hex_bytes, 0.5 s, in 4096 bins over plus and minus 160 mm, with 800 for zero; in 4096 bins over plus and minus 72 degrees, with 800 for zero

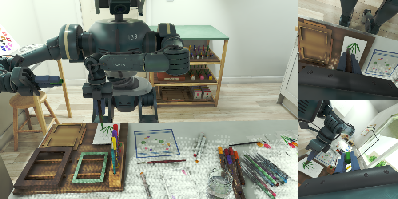R -308 304 688, 100 -1 4, 1 -82 -57, 15. L -201 485 794, -1 100 -1, 100 1 5, 13. Base. Camera 601, 0 48 88, 100 0 0

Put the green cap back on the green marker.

800800800800800800FED89E8977FF800800800FFF800800800
